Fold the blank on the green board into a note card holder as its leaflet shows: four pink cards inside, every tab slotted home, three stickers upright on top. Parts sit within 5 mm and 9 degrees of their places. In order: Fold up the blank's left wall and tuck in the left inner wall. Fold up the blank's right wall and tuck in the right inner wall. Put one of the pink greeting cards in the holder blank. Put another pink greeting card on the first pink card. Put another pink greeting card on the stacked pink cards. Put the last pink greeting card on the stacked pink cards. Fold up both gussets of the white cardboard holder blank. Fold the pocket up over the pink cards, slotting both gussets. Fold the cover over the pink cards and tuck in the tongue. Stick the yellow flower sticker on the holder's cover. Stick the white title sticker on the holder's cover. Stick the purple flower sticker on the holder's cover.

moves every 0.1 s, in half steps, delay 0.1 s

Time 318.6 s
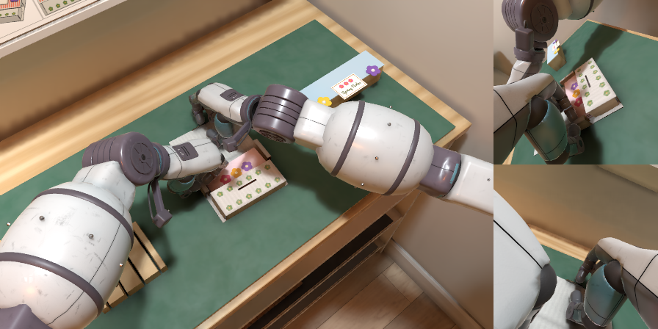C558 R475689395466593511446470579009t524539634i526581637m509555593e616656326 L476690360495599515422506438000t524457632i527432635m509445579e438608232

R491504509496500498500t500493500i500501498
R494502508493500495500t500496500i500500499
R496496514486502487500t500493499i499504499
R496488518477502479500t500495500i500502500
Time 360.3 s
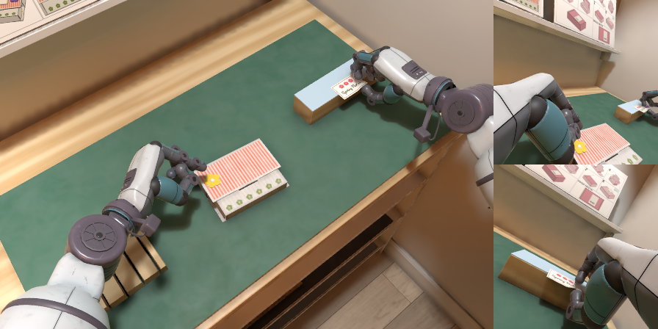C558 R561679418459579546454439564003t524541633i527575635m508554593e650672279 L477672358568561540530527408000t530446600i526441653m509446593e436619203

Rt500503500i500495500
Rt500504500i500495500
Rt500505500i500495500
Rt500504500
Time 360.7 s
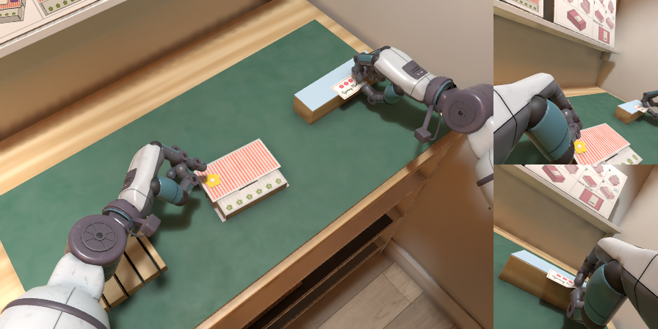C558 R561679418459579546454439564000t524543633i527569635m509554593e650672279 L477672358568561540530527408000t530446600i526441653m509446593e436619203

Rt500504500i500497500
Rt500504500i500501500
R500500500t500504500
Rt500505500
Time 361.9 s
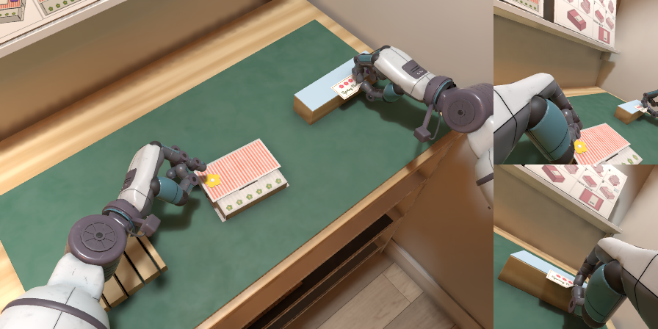C558 R561678418459579546454439564000t524549633i528566636m509554586e650672279 L477672358568562540530527408000t530446600i526441653m509446593e436619203

R503492499m500500496
R503490499m500500496
R503490499
R503488499m500501498
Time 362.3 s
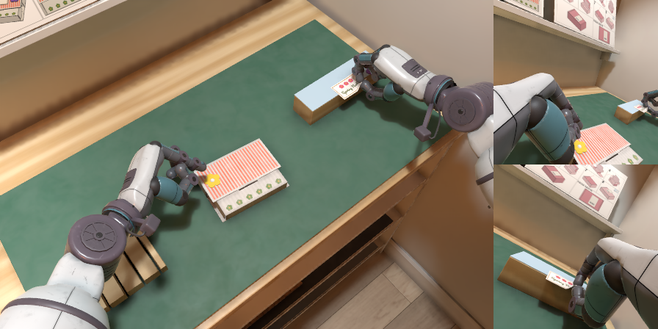C558 R561678418459579546454439564000t524549633i528566636m509555581e650672279 L477672358568561540530527408000t530446600i526441653m509446593e436619203

R504488500m500501498
R504486500i501496498
R504484500
R503500499
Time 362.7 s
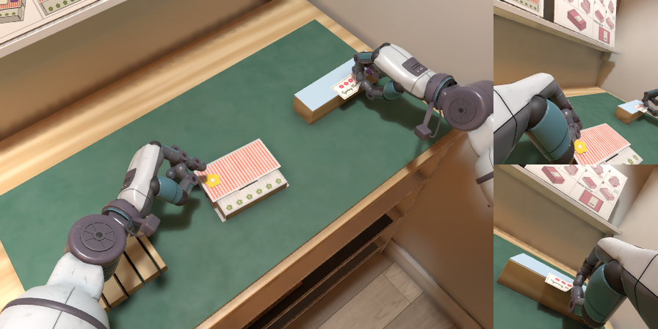C558 R560676418459579546454439564000t525548634i528565635m509555579e649672280 L476672358568561540530527408000t530446600i526441653m509446593e436619203

Rt500506497
hold
hold
hold
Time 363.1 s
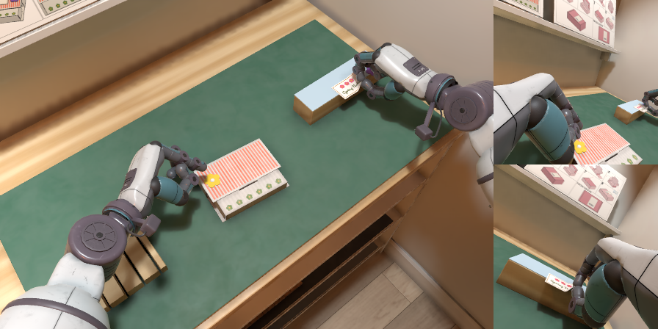C558 R561676418459579546454438564000t524548633i528565635m509555578e650672279 L477672358568562540530527408000t530446600i526441653m509446593e436619203

hold
R502500501
Rt501508496i501493497m500500502
Rt502513493i502489494
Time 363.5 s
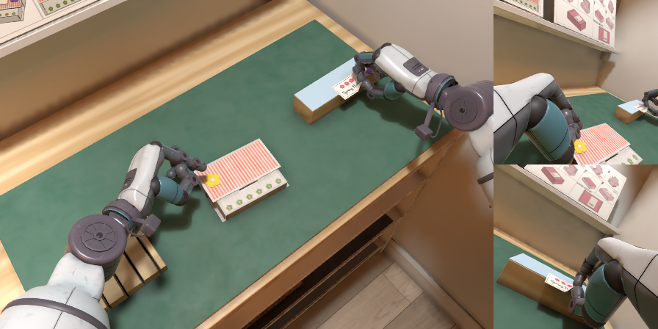C558 R561677418459579546454439564000t524548633i528565635m509555578e650672279 L477672358568561540530527408000t530446600i526441653m509446593e436619203

R502498501t502514492i502488493m500500501
R502486501
R502472501t502514492m500500499
R500464500
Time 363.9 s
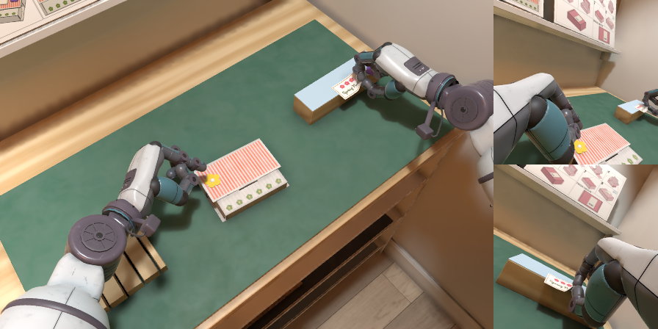C558 R561675418459579546454439564000t524549633i529565635m509555580e650672280 L477672358568561540530527408000t530446600i526441653m509446593e436619203

R498464499
R498466499
R500468500
R500480500
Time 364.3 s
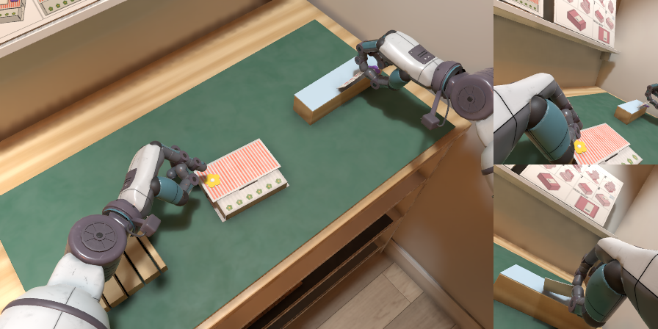C558 R561668418459579546454439564000t524549633i529564635m509555579e649672281 L477672358568561540530527408000t530446600i526441653m509446593e436619203

hold
hold
hold
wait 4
R478496486
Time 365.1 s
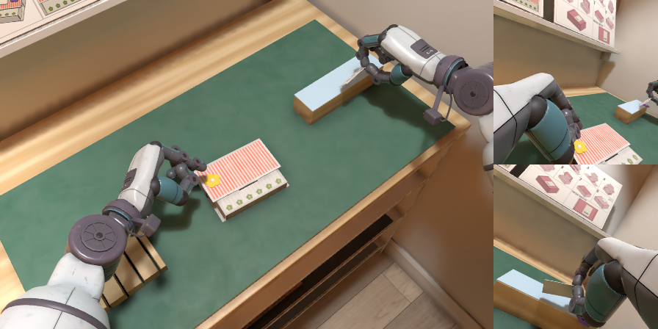C558 R561665418459579546454439564000t524549633i529564635m509555579e649672282 L477672358568561540530527408000t530446600i526441653m509446593e436619203

R458490471
R448488464500502500500e469510482
R446492463e482506487
R445494462e491504491
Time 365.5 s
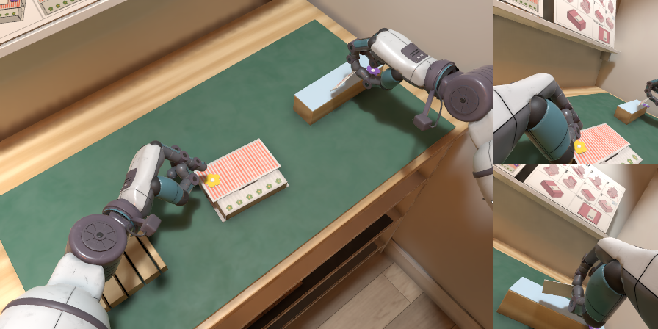C558 R554664413459579546455439564000t524549633i530564635m509555579e644674279 L477672358568561540530527408000t530446600i526441653m509446593e436619203

R440496458497500501500e495500496
R433500453497500503500t503514492i501488493e490502493
R426504450e490502493
R423506446498498504500e497502501
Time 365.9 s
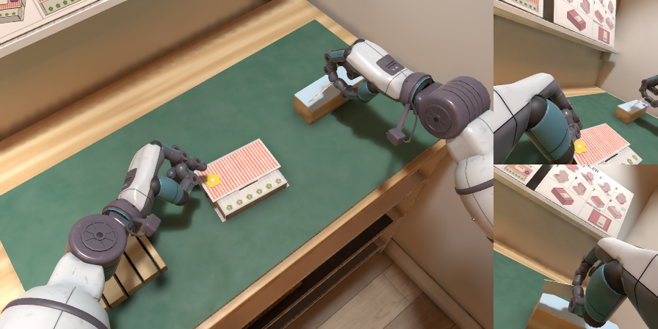C558 R541663404459579545455439566000t524549633i529565635m509555579e641674277 L477672358568562540530527408000t530446600i526441653m509446593e436619203

R425502447498498504500e497500507
R425504447497500503500e488502503
R424502449e485500509
R423504446497500501500e490498517
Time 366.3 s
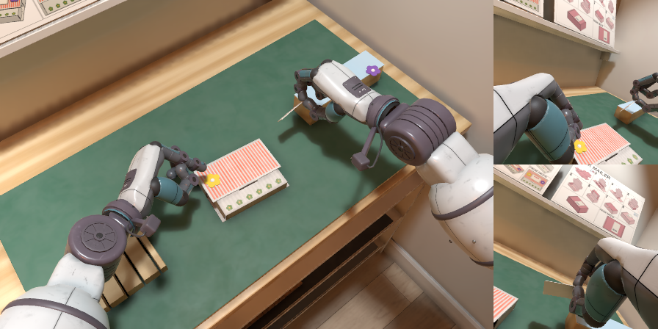C558 R525664392457579544457439567000t523549633i528565636m509555579e639675277 L477672358568561540530527408000t530446600i526441653m509446593e436619203

R425508447497500503500e485500513
R427506448e482500516 L500500500
R428504451498498504500e483496523
R440510458e486496518
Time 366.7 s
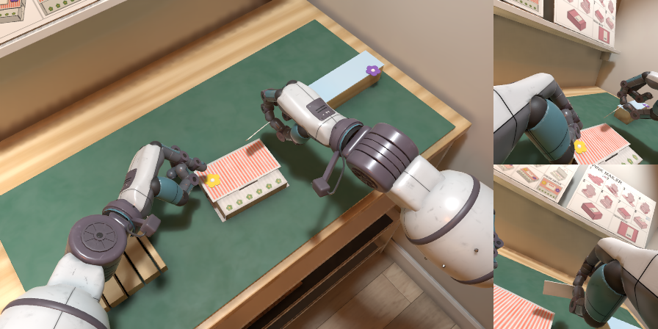C558 R508665381456579543458440568000t523549633i528565636m509555579e635675280 L477672358568561540530527408000t530446600i526441653m509446593e436619203

R452520466497500501500e489498515
R467528475497500501500e493500506
R480528485e492502492
R492520494e496502489
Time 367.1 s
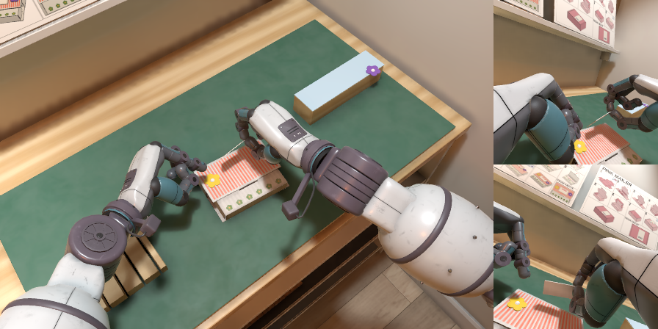C558 R498669373455579542459440569000t523549633i528565636m509555579e632675282 L477672358568561540530527408000t530446600i526441653m509446593e436619203

Re499500497
hold
R500500500
hold
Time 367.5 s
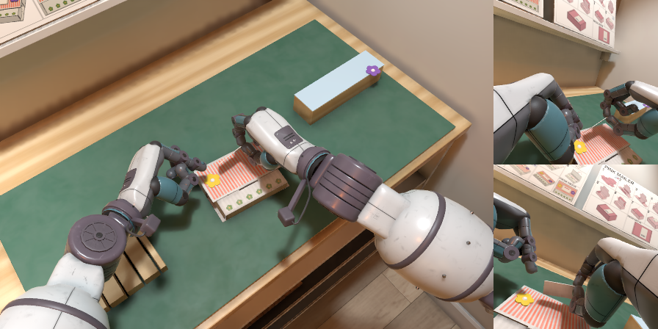C558 R496671372455579542459440569000t523549633i528565636m509555579e632675281 L477672358568562540530527408000t530446600i526441653m509446593e436619203

R496508498
R496514498500498500500
R500514496
R508512492
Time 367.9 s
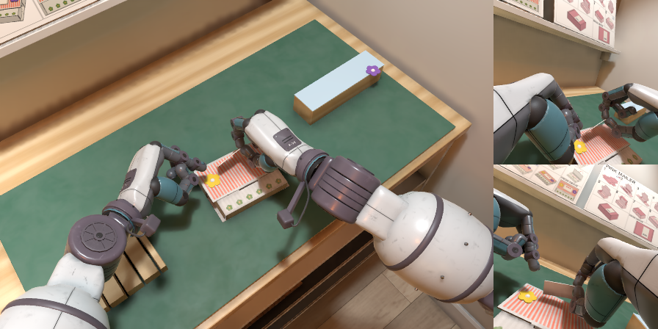C558 R496673372455579541458440568000t523549633i528565636m509555579e632675281 L477672358568561540530527408000t530446600i526441653m509446593e436619203

R509510489
R509510491
R509512491e515500500
R509516491e519498506
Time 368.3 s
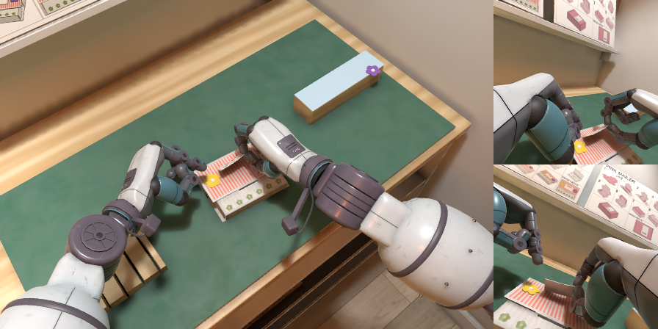C558 R498676370454579541458440568000t523549633i528565636m509555579e633675278 L477672358568561540530527408000t530446600i526441653m509446593e436619203

R506516492e515498500
R502512495
R502508496
R501504498
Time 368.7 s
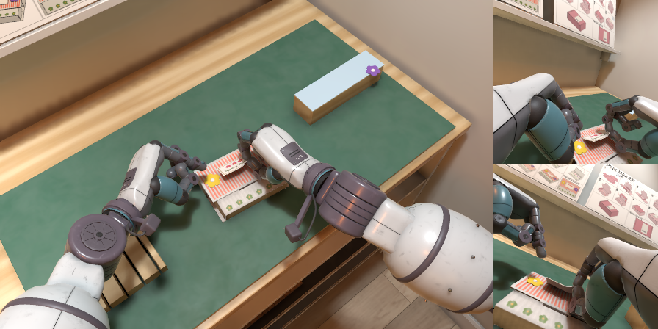C558 R499679368454579541458440568000t523549633i528565636m509555579e636675278 L477672358568562540530527408000t530446600i526441653m509446593e436618203

R500500500
hold
L504502502
L517512512
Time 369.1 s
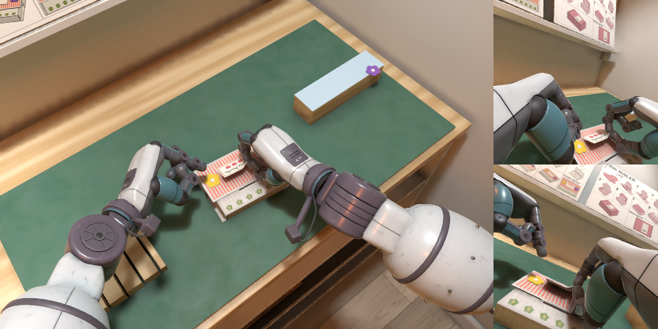C558 R499679368454579541458440568000t524549633i528565636m509555579e637675278 L477672358568562540530527408000t530446600i526441653m509446593e436619203

L530522522
L533530524
L531530518
L522530510
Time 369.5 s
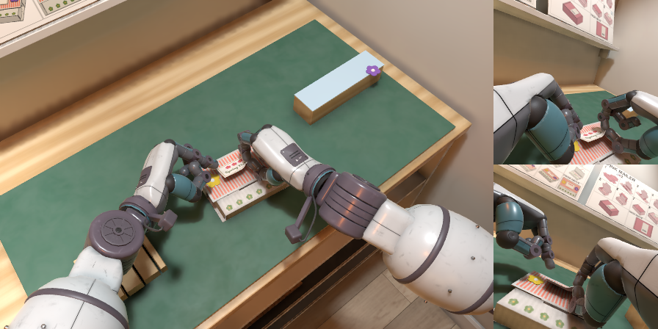C558 R499679368455579541458440568000t524549633i528565636m509555579e637675278 L483677362568561540530527408000t530446600i526441653m509446593e439622207

L513526506
L506522501
Rt505515491 L502518501
L500510500
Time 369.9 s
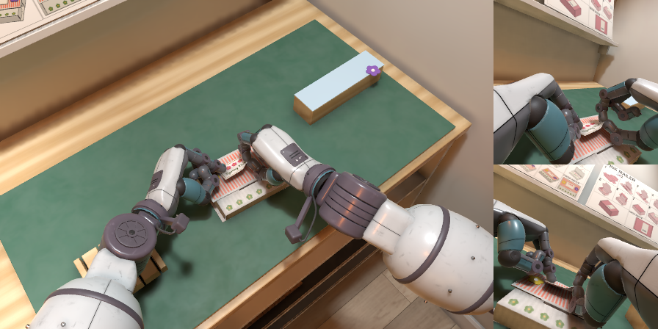C558 R499679368454579541458440568000t524549633i528565636m509555579e637675278 L485682363568561540530527408000t530446600i526441653m509446593e442626209

hold
hold
Li499498501
hold
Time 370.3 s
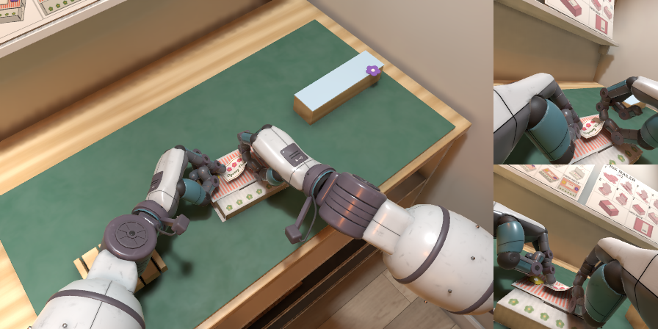C558 R499679368454579541458440568000t524549633i528565636m509555579e637675278 L485683363568561540530527409000t530446600i526440654m509446593e443628209

L500498500
L502492501i500499500
L507482503
L512478503i500501500
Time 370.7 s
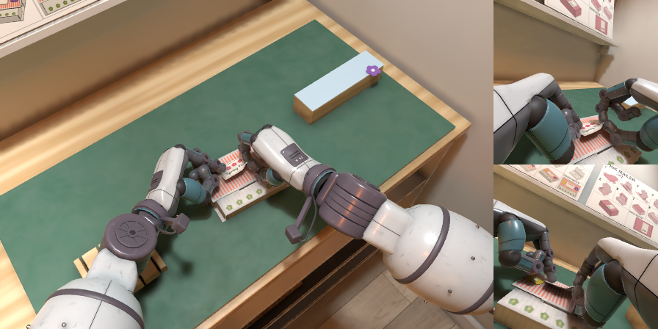C558 R499679368454579541458440568000t524549633i528565636m509555579e637675278 L486682363568561540530527408000t530446600i526440654m509446593e442627209

L507484503i500499500
L504496500i500499500
L500500500i500499500
Li500502500
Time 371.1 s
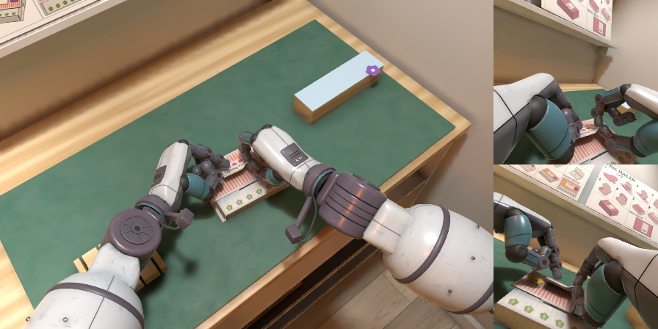C558 R499679368454579541458440568000t524549633i528565636m509555579e637675278 L487679364568562540530527408000t530445600i526440653m509446593e440623210

Li500503499
Li500502500
R500498500 L498500499i500499500
R499496502 L496500500i500501500
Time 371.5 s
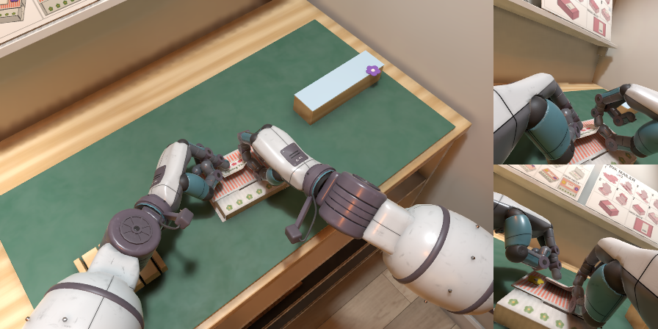C558 R499679368454579541458440568000t524549633i528565636m509555579e637675278 L487679364568562540530527408000t530445600i526442653m509446593e440623210

R498496504 L491502500i500501500
R498498504 L488504501i500499500
R498502504 L491508500e502502501
R499504502 L497512501e502502501
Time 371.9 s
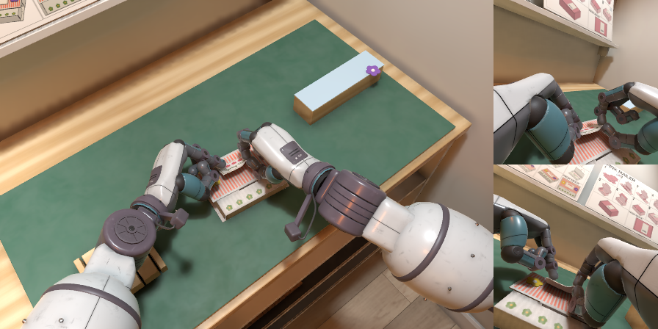C558 R499678369454579541458440568000t524549633i528565636m509555579e636675279 L485679364568561540530527408000t530446600i526440654m509446593e441624210

R500504500 L500514500e506508501
L500514500e507512499
L500510500e507510499
L500510500e504508500
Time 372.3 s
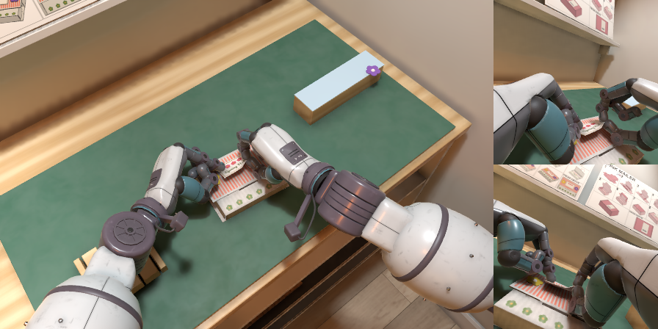C558 R499679369454579541458440568000t524549633i528565636m509555579e636675278 L485682364568562540530527408000t530446600i526441653m509446593e442626210

L500504500e504504500
Li499498501e503502499
hold
hold
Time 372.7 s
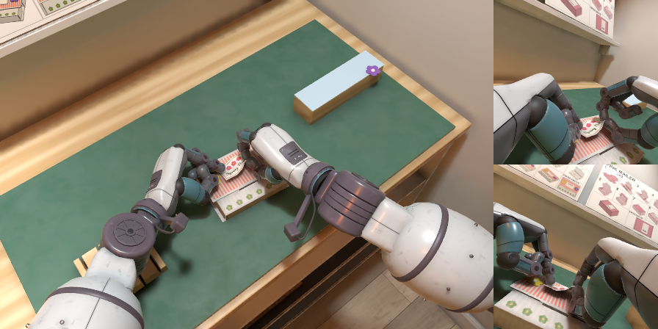C558 R499679369454579541458440568000t524549633i528565636m509555579e636675278 L485683364568561540530527409000t530446600i526440654m509446593e443627210

Li500499500
Rt502508496i501494497 L500506500
R500498500t499500500i500499500 L500508500
R500496500t500499500i500501500
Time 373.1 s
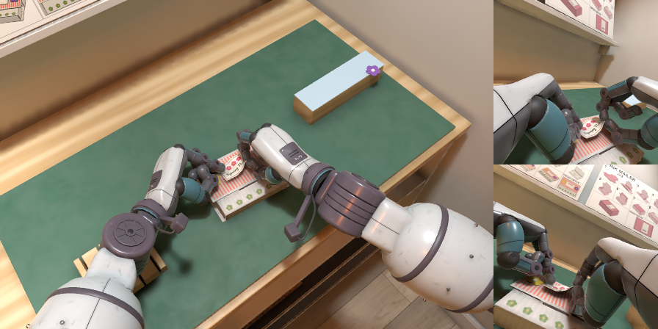C558 R499679369455579541458440568000t524549633i528565636m509555579e636675278 L485683364568561540530527409000t530446600i526440654m509446593e443627210

R500494500 Li499498501
R499492502
Li499499500
R502496501t500498499i500503500
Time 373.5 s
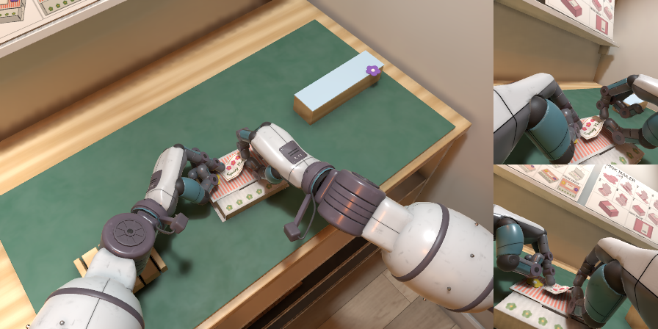C558 R498678369454579541458440568000t524547634i528566636m509555579e636675279 L485683364568561541530528409000t530446600i526439654m509446593e443627210

R504498500t500493500i499509500m500499503 Li500501500
R509496500t499488500i498511499m500500507 Li499498501
R512496497t499489500m500500507
R515496496t499493498m500500508 Li500501500
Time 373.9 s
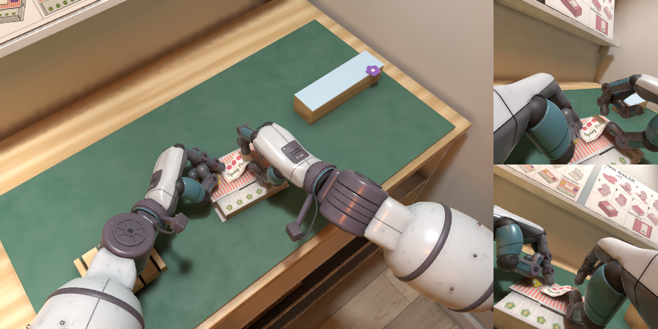C558 R500677369455579541458440568007t525538635i527575635m509555584e637675279 L485683364568561541530528409000t530445600i525439654m509446593e443627210

R518496495t499497497i500501500m500500507
R522494495m500499506
R526488492t500501498m500500503 Li500503499
R525470493t501500500i500499499
